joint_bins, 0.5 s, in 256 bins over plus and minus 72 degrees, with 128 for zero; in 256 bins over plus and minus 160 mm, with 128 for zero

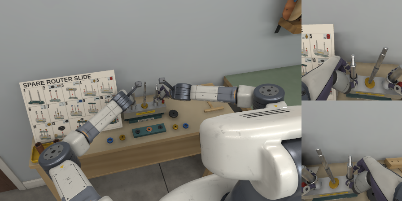R joints 86 26 -105 77 -135 40 -67, 733 -61 125, 22 51 -83, 92 -40 0, 12, tips 15 28 124, 15 65 126, 7 45 62, -10 43 56, -22 42 51. L joints 68 27 -76 77 37 -50 94, 735 65 124, 22 -51 -83, -92 -39 -1, 12, tips 15 -27 124, 15 -64 126, 7 -45 62, -10 -43 56, -22 -42 51. Torso joints 682. Base. Camera -32 203 890, 69 -21 -70, -26 -97 4

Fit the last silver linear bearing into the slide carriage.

125 127 128 126 124 126 130 0 128 128 128 128 127 127 128 128 128 128 128 128 128 128 128 125 127 128 126 125 131 129 0 128 128 128 128 128 128 128 128 128 128 128 128 128 128 128 128 128 128 128
